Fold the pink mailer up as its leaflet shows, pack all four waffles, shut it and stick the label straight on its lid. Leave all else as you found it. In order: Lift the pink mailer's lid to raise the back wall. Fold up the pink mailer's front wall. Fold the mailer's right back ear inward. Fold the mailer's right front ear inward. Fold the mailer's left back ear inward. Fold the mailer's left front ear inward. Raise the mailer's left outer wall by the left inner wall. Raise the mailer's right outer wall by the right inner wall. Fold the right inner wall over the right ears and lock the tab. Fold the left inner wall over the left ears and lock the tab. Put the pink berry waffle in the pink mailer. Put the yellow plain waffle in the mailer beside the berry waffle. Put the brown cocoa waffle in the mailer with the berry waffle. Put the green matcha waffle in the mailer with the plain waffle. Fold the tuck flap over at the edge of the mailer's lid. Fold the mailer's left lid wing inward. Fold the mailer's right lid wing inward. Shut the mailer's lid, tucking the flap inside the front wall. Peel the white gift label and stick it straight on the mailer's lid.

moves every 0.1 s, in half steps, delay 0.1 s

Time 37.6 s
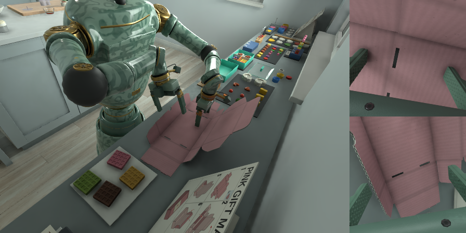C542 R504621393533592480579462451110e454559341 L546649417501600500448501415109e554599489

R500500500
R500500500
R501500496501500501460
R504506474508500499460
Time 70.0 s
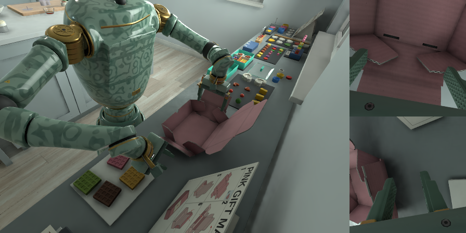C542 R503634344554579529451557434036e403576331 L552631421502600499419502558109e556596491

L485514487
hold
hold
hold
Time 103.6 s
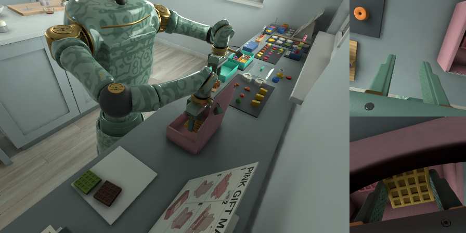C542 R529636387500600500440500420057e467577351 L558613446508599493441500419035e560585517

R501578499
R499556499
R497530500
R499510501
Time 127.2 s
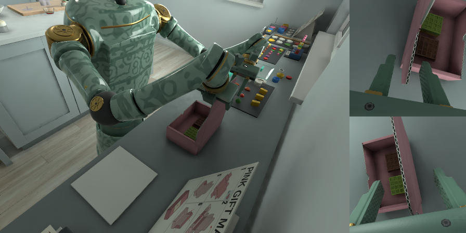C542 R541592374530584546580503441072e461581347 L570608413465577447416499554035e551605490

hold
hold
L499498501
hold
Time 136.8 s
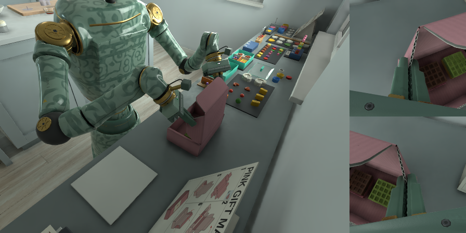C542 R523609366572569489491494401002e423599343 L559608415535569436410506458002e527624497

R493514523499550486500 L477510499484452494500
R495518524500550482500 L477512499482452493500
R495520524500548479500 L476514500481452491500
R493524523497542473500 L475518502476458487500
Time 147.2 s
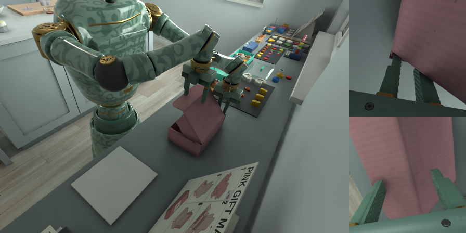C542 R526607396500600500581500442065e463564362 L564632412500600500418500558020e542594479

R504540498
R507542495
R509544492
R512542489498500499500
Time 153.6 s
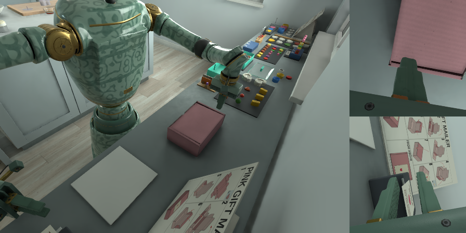C542 R424628300598502481502400499026e359565347 L557621404500600500420500559000e541586473

R452520418498502496500
R484516439
R500508466
R503502487
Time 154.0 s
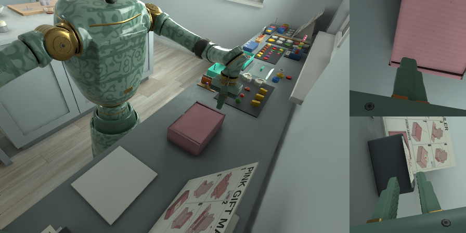C542 R415633285598501482501400500026e361581347 L557621404500600500420500559000e541586473

hold
hold
R527498494
R552498489
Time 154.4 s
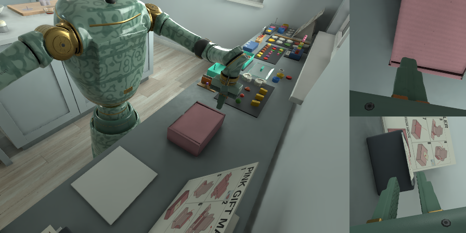C542 R416633284598500481500400500026e362583347 L557621404500600500420500559000e541586472

R552498489
R534498495
R515498497
hold
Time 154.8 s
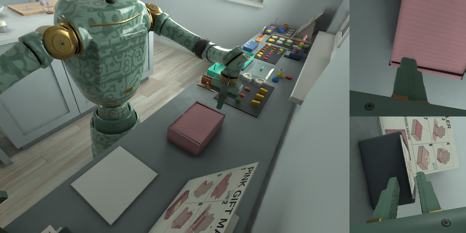C542 R425633282598500481500400500026e364585346 L557621404500600500420500559000e541586472

hold
hold
hold
hold
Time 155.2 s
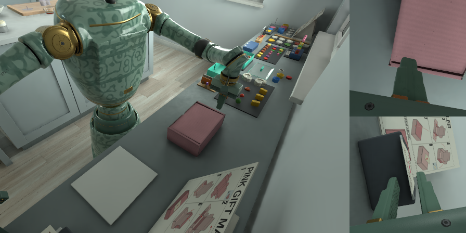C542 R425633282598500481500400500026e364585346 L557621404500600500420500559000e541586472

R499500502
hold
hold
hold
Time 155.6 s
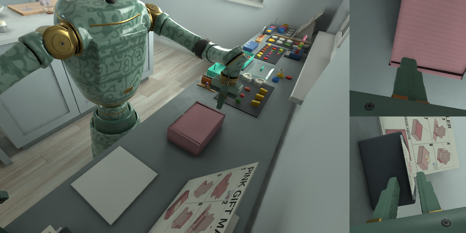C542 R425633282598500481500400500026e364585346 L557621404500600500420500559000e541586472

R499498502500500500474
hold
hold
R500506500
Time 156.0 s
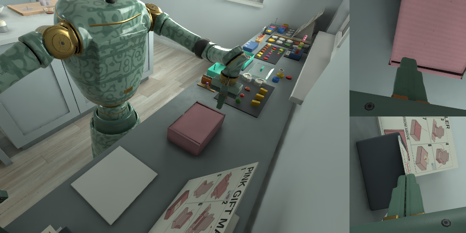C542 R425632282598499481500400501000e364585346 L557621405500600500420500559000e541586473

R500506500502500501500
hold
R500500500
R500488500
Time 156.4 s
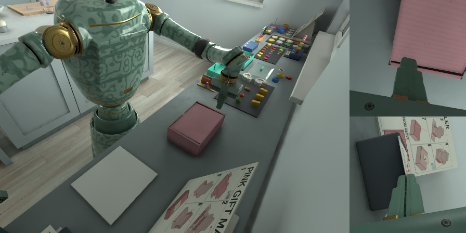C542 R425632282598499481499400500000e364585346 L557621405500600500420500559000e541586472

R500466500
R499442502
R516434519
R544444546
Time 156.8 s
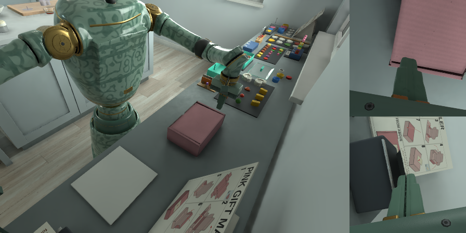C542 R425626282598500481500400500000e362578346 L557621404500600500420500559000e541586472

R569464570
R580484582
R584498586
R584502586
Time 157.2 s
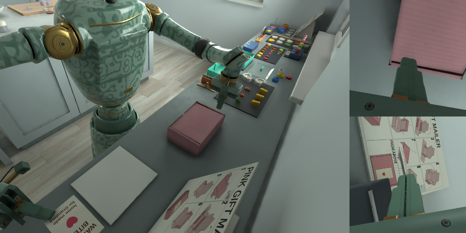C542 R441618297598500480500400500000e359564347 L557621404500600500420500559000e541586472

R586502588
R587502589
R587502589
R586502587502498501500
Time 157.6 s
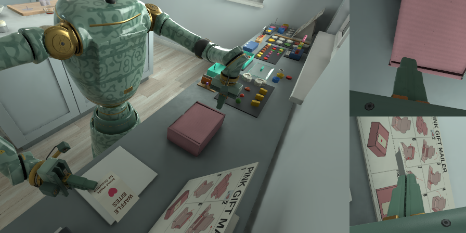C542 R456618313598499480499400500000e359565347 L557621404500600500420500559000e541586472

R586500587
R586500587
R586500590
R582502592e541580496
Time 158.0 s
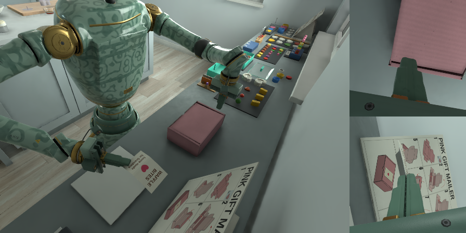C542 R477618334598500480500400500000e362576345 L557621404500600500420500559000e541586472

R579500595
R575500600498498499500
R570502603
R567502603
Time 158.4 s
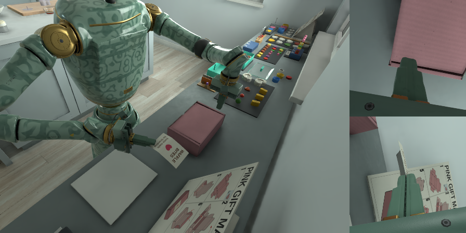C542 R493619354598499480499400500000e372595345 L557621404500600500420500559000e541586472

R566502605e582576515
R564502603
R564502603
R566502605
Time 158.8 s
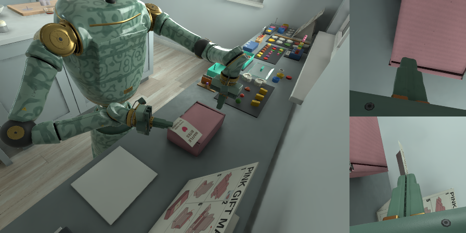C542 R508619376598500479500400500000e390612349 L557621404500600500420500559000e541586472

R558502595500498500500
R547502577e571540543
R531500550
R513500525
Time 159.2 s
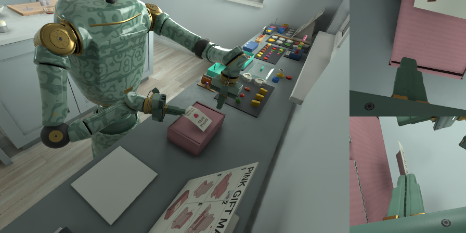C542 R519620394598500480500400500000e407625360 L557621404500600500420500559000e541586472

hold
hold
hold
hold
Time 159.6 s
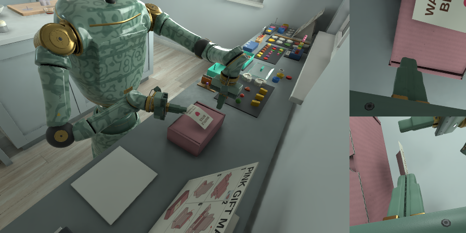C542 R520620396598500480500400500000e410627362 L557621404500600500420500559000e541586472

R500514494500502500500 L485498484
R501530490500504500500 L470498464
R499534492 L455498445
R500530497 L447498436
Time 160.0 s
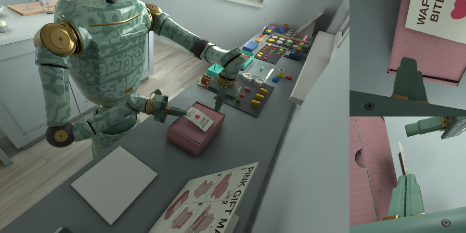C542 R520624394598500478500400500000e409627363 L553621399500600500420500559000e540586469

R500524500 L446502432e451494434
R499518502 L450510438
R499510502 L464536459
L484554481
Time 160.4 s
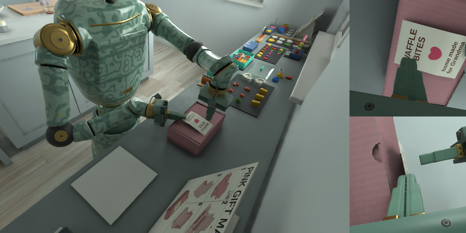C542 R520629394598500478500400500000e408628364 L544622387500600501420500559000e530584456

L495554496
L500540500
L499520502
hold
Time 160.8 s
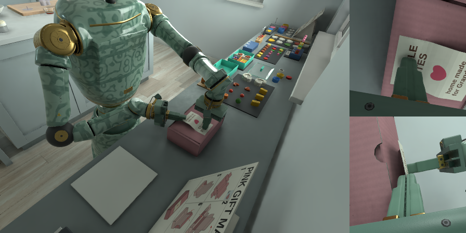C542 R520629394598500478500400500000e408629364 L542632384500600500420500560000e527589455

L502506501
hold
hold
R497494500500500500514
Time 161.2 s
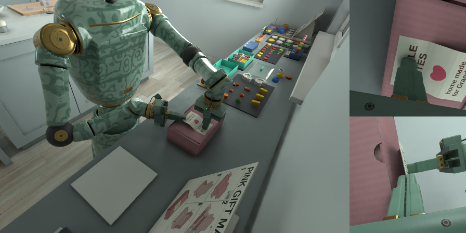C542 R520629394598500478500400500000e408629364 L541632385500600500420500560000e527589455

R496490502
R483496504
R466496505 L502504501
R443492511e458494493 L503492503
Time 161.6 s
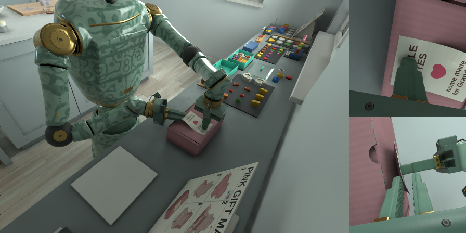C542 R518627395598500478500400500014e408628364 L541632384500600500420500560000e527589455

R434488509e450490488 L498478506
R433482492e443480480 L479480519
R437478472e441468470 L461498530
R452478464e450462470 L470516522
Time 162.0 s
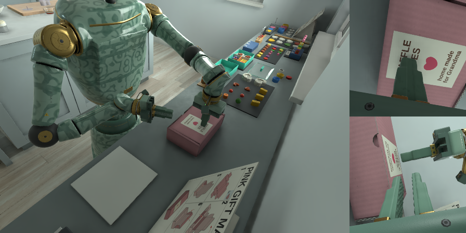C542 R504624394598500478500400499014e397626361 L538630387500600500420501559000e529589457

R466482466 L488524508
R483490480 L497516503
L499504502
R500500500 L499490502
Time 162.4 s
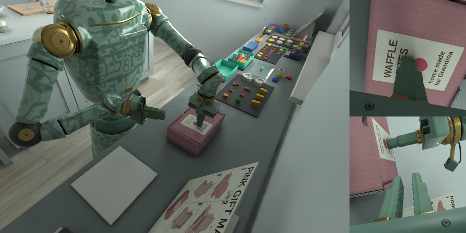C542 R498621389598500478500400499014e388619356 L536632389501600500420501559000e530593460

L493476505
L477480517
L462498528
L472516523
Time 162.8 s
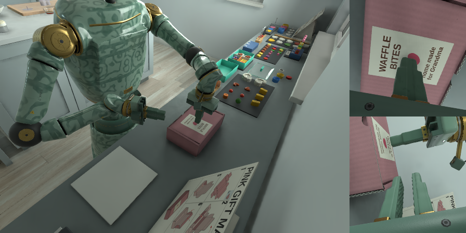C542 R498622389598500478500400500014e388619356 L533630391501600500420501559000e531592461

L486524509
L496518502
L499504502
L499488502
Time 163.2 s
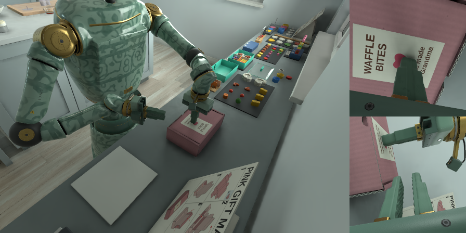C542 R498621389598500478500400500014e388619356 L530633393501600500420501559000e532595464

L495474503
L477480517
L462498528
L472516523e503522515
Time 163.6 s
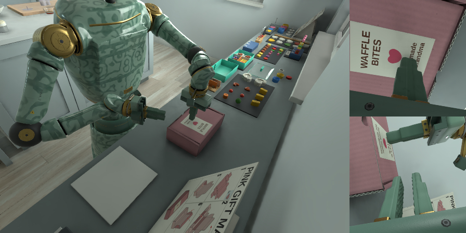C542 R498622389598500478500400500014e388619356 L528630394501600500420501559000e534593465

L489524509
L497520500
hold
hold
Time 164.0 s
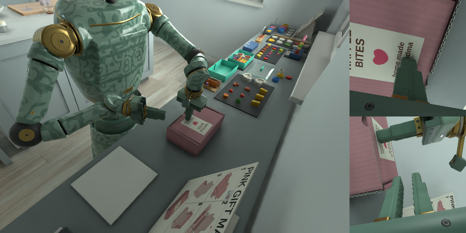C542 R498621389598500478500400500014e388620356 L525633397501600500420501559000e534597467

hold
hold
R500498500500500500536 L500480503500500503540
L504456511499496502540
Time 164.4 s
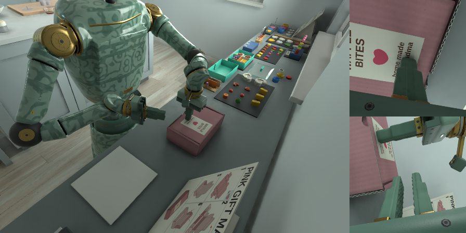C542 R498622389598500478500400500014e388620356 L525633397500600500420500559000e534597467

L520450538498486499540
L535458567497476497514
R499500502 L544468583497472497500e548476582
L546474587497470497500e542480586
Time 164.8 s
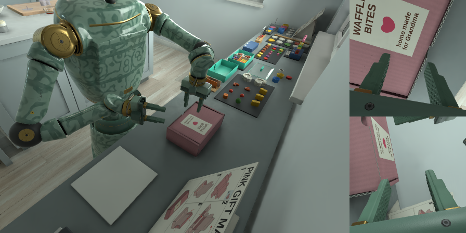C542 R498621389598500478500400500050e388620356 L530624407502600498413503549050e541590474

L544476586498470499500e536478590
L544476586498470499500e530476590
L547476589497470497500e525476593
L546476585497470497500e518478589
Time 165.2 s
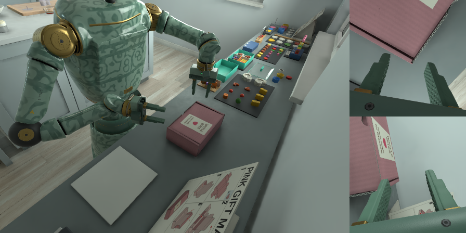C542 R498622389598500478500400500050e388619356 L540619425504600496404505529050e549586493

L541478572498474496500e510480574
L531484556500480497500
L517492533500488500500
hold
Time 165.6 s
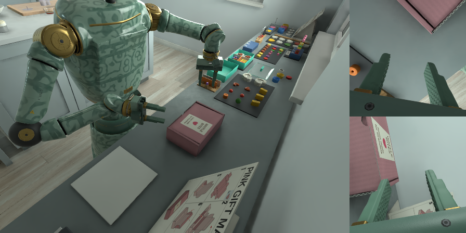C542 R498621389598500478500400500050e388619356 L547615439507600495401508512050e552582510

hold
hold
R486494477500496500500 L499498502
R471488451500492500500
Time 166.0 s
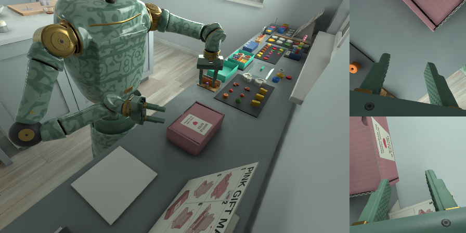C542 R498621388598500478500400499050e388619356 L547615439507600495401507511050e552581511

R457482428500488500500
R450482414500484500500
R445480407500482500500
R445480407499484502500
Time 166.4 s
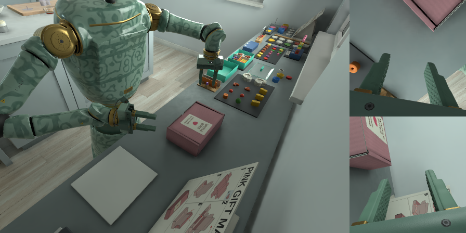C542 R489618372599500488500400500050e375602348 L547615440507600495401507511050e552581512

R453482422499486502500
R466486441500490500500
R481492467
R494498489500498500500
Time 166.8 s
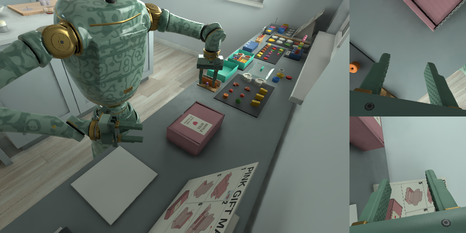C542 R481615359600500498500400500050e364581345 L547615440507600495401507511050e552581512

R498498499
hold
hold
hold
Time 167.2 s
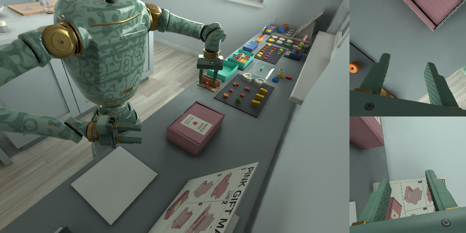C542 R480615357600500499500400500050e363579345 L547615440507600495401507511050e552581512

hold
hold
hold
hold
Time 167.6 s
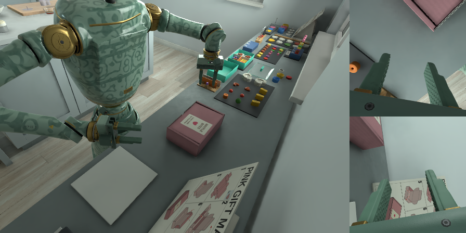C542 R480615357600500499500400500050e363579345 L547615440507600495401507511050e552581512

hold
hold
hold
hold
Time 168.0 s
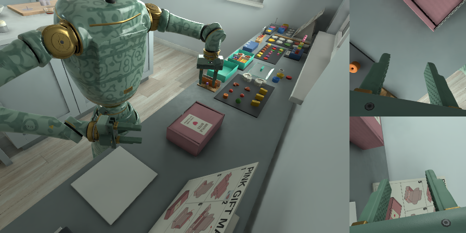C542 R480615357600500499500400500050e363579345 L547615440507600495401507511050e552581512

hold
hold
hold
hold
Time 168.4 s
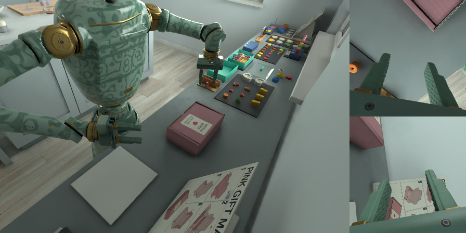C542 R480615357600500499500400500050e363579345 L547615440507600495401507511050e552581512

done
